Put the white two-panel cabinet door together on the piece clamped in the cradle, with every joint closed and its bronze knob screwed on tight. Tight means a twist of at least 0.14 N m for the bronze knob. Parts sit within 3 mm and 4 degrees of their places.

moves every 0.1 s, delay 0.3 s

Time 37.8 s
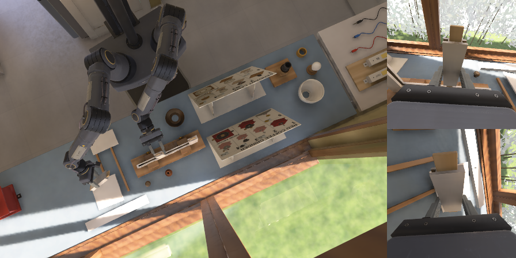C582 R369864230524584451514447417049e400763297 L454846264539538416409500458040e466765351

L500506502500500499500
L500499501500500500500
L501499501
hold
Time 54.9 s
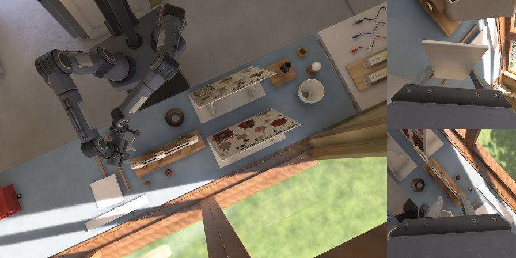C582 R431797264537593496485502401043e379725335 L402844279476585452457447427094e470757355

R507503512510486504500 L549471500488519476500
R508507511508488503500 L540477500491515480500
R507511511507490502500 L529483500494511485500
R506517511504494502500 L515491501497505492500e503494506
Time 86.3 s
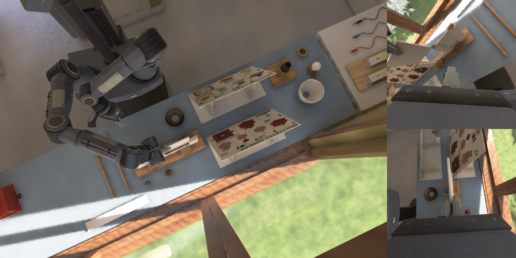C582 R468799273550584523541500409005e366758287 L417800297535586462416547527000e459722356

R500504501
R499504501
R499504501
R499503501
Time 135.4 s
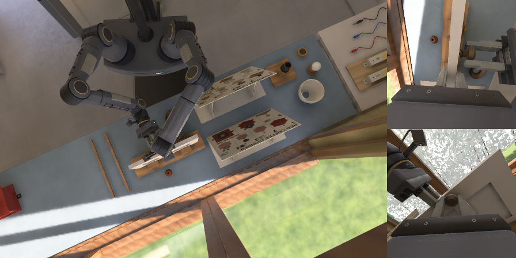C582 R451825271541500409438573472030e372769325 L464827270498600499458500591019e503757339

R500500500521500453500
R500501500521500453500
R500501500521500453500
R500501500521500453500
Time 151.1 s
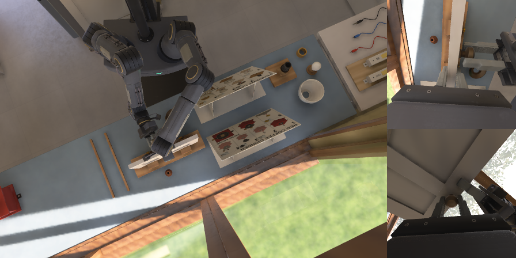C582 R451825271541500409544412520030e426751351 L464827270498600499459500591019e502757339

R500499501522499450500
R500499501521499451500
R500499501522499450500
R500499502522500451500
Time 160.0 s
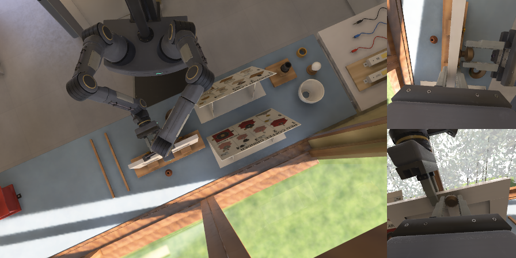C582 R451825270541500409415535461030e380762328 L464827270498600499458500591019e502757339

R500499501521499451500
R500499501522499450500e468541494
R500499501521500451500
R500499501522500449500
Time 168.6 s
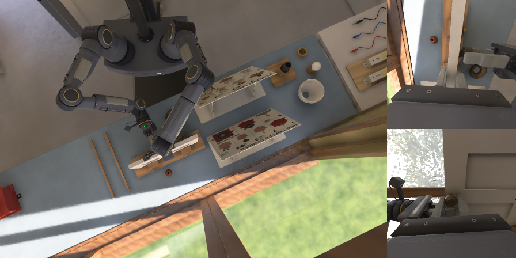C582 R451825270542500409511599505030e359785323 L464827270498600499458500591019e502757339

R500499501512500472500
R500500501510500476500
R500500501508500481500
R500500501506500485500
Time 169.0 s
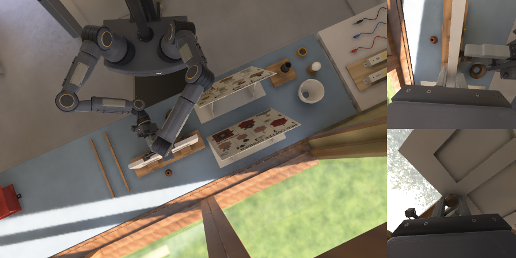C582 R451824270542500409560575528030e352801324 L464827270498600499459500591019e503756339

R500500501504500490500
R500500501503500493500
hold
hold
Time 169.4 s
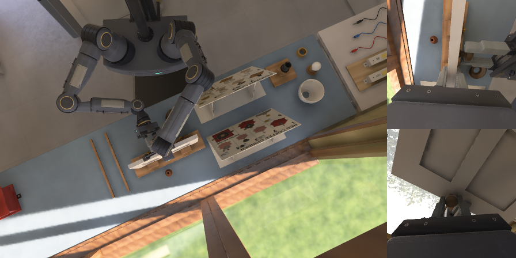C582 R451825270542500409577553535030e350809325 L464827270498600499459500591019e503756339

R500500501500501500515
R500500501500501500510
R500500501500500501500
hold
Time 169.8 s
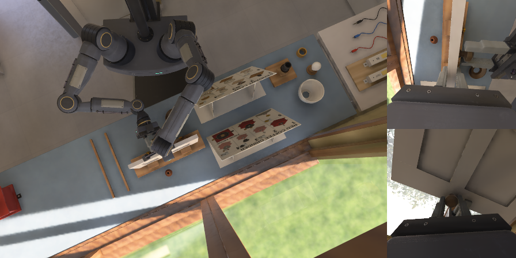C582 R451824270542500409580548536030e350810325 L464827270498600499459500591019e503756339

R500498501499500502500
R500499502492500517500
R500499502484500535500
R501499501481500544500
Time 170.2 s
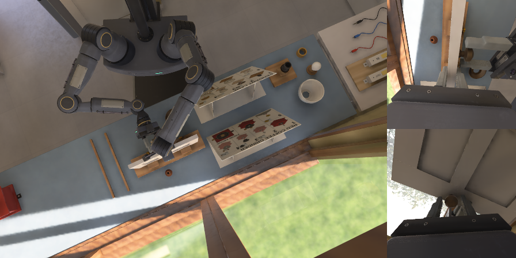C582 R451825270542500409579549536040e350809325 L464827270498600499459500591019e503756339

R500499501480501546500
R500499501479501546500
R500499501480500546500
R500499500480500546500
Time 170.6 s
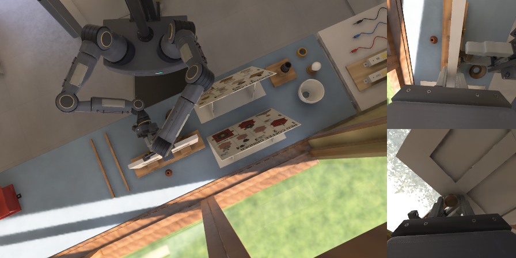C582 R451825270542500409543588520040e356791323 L464827270498600499459500591019e503756339

R500499501480501546500
R500499501480501546500
R500499501481500545500
R500499501481500545500
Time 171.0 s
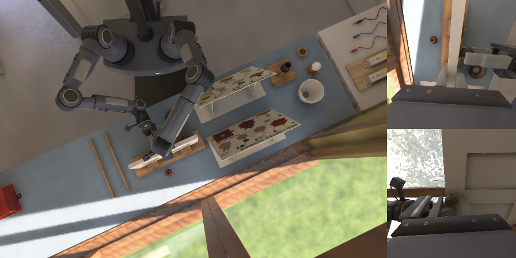C582 R451825270542499409477597489040e368774324 L464827270498600499459500591019e503756339

R500499501481501544500
R500499501487501529500
hold
hold
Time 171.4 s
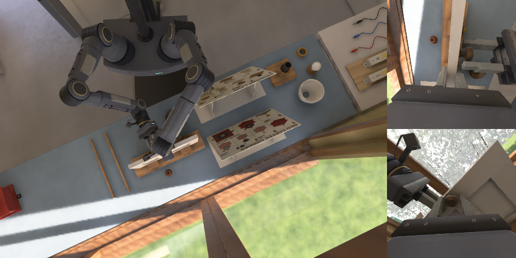C582 R451825270542500409424555465040e380762327 L464827270498600499459500591019e503756339

hold
R500499501500500500460
hold
hold
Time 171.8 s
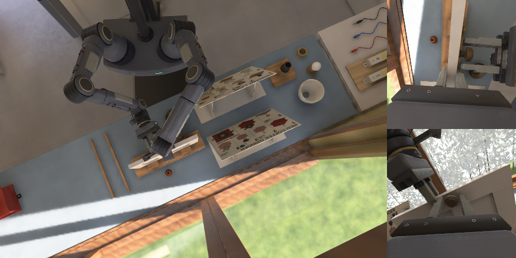C582 R451825270541500409416537461040e382761328 L464827270498600499459500591019e503756339

hold
hold
hold
R500500502504500491500
R500500502512500473500
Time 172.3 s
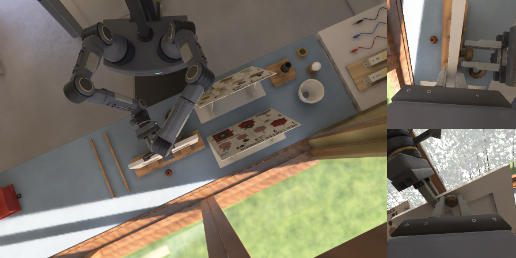C582 R451825270541500409416537461030e382761328 L464827270498600499459500591019e503756339

R500500501518500460500
R500500501519499456500
R500500502520499455500
R500500502520499454500
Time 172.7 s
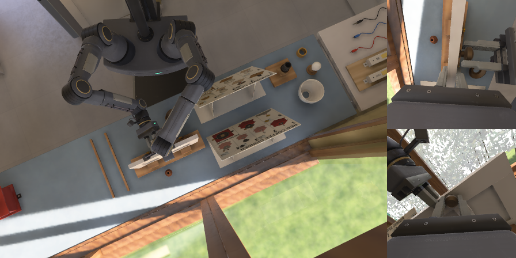C582 R451825270541500409434568470030e376765326 L464827270498600499459500591019e503756339

R500500501520500454500
R500499501520500454500e471540498
R499499501520500455500
R499500501520500453500
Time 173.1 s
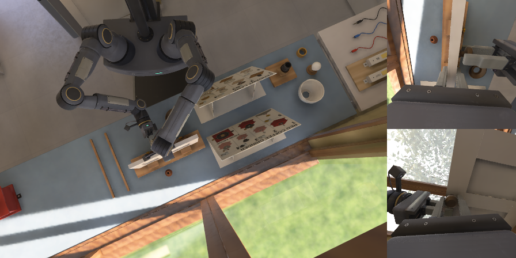C582 R451825270542500409493600496031e364779323 L464827270498600499459500591019e503756339

R499500501519500456500
R499500501517499461500
R500499502515499466500
R500499502512500471500
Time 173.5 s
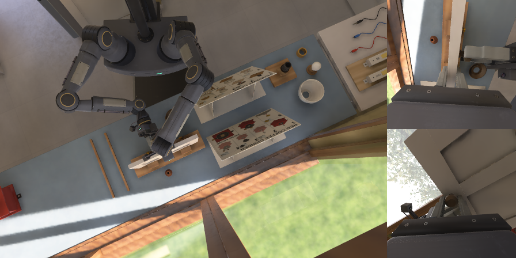C582 R451825270541500409554581524031e354797323 L464827270498600499459500591019e503757339

R500499501511500475500
R500500501509500480500
R500499501507500484500
R500499501504500489500
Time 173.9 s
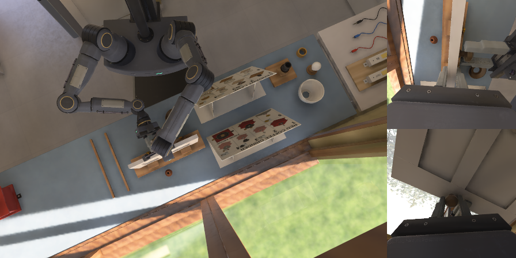C582 R451825270542500409581545537030e350810325 L464827270498600499459500591019e502757339

R500499501503500493500
R500500501502500496500
hold
hold
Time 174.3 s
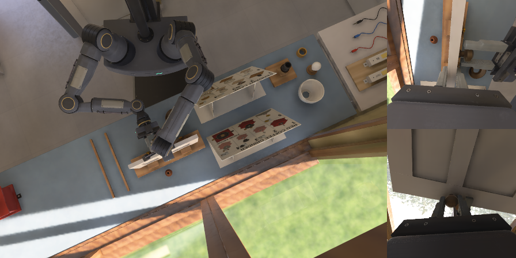C582 R451825270542500409587528540030e349815327 L464827270498600499459500591019e502757339

R500499501500500499520 L500499501500500500525
hold
hold
hold
hold
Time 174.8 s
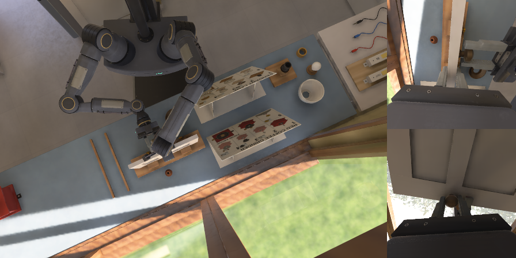C582 R451825270542500409588526540035e349816327 L464827270498600499459500591019e502757339

hold
R499499500 L497499504
R497499507 L498491504
R493499516 L498480504
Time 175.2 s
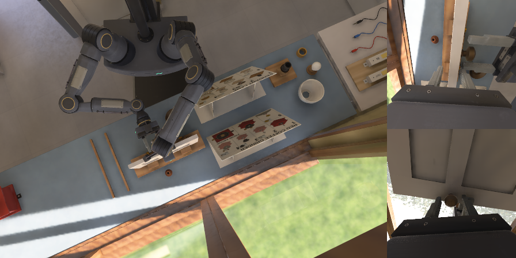C582 R451825271542500409588526541050e349816327 L464827270498600499458501591042e502757339

R488499529 L500467502500500500500
R483499538 L501459501
R482500540500500501500 L500456501
R483500538 L500458502
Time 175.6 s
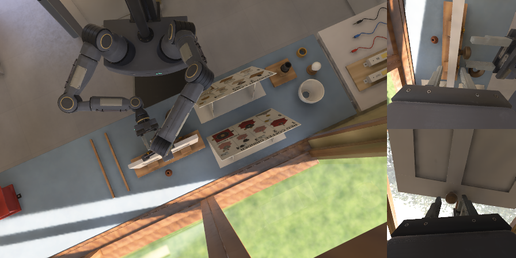C582 R448824277542500409588526540050e346817328 L464820270498600499458500591044e502755340

R487499530 L500468502
R491499522 L500478501
R496499511 L500489501
R499500504 L501496501
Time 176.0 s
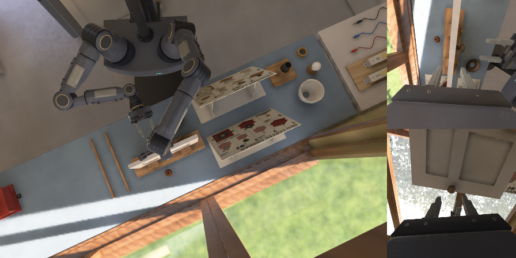C582 R441825292542500409588526540050e340819332 L464803271498600499458500591044e498751342

hold
hold
hold
hold
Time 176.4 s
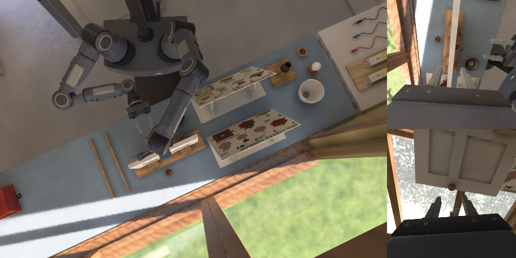C582 R439825295542500409588526540050e339819333 L464800270498600499458500591044e497751342

hold
L501500501
hold
hold
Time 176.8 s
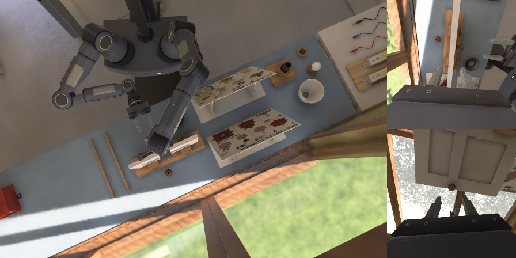C582 R439825295542500409588526540050e339819333 L464800270498600499458500591044e497751342

hold
hold
hold
hold
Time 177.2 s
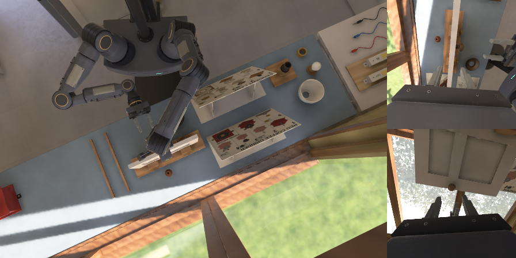C582 R439825295542500409588526540050e339819333 L464800270498600499458500591044e497751342

done
